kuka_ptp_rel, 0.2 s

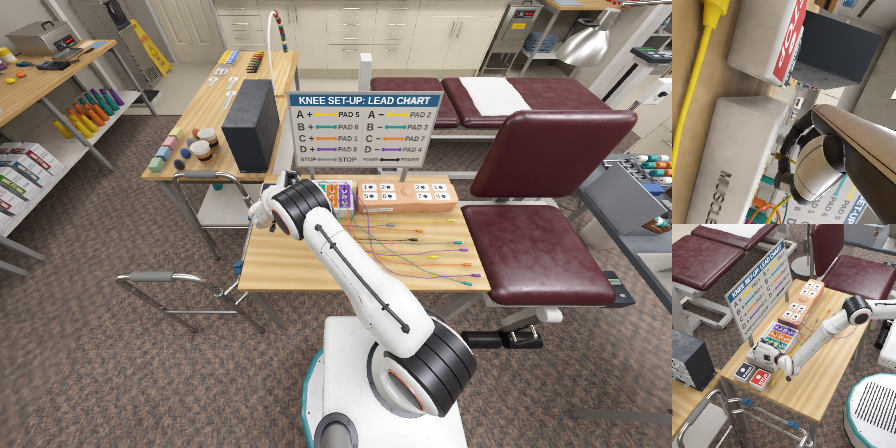R joints -41 69 73 96 -73 -95, 774 282 87, 49 -81 -32, 86 51 3, 0, tips 23 55 155, 28 80 158, 9 64 89, -14 62 79, -31 60 72. Torso joints 568. Base. Head 0 54. Camera 15 159 864, 58 0 -81, 0 -100 0

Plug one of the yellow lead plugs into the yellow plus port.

PTP_REL {A1 -0.05, A2 0.14, A3 -0.05, A4 0.01, A5 -0.06, A6 0.12}
SET_thumb({thumb_x 0.3, thumb_y 1.3, thumb_z -0.9})
SET_index({index_x 0.4, index_y -1.3, index_z -1.2})
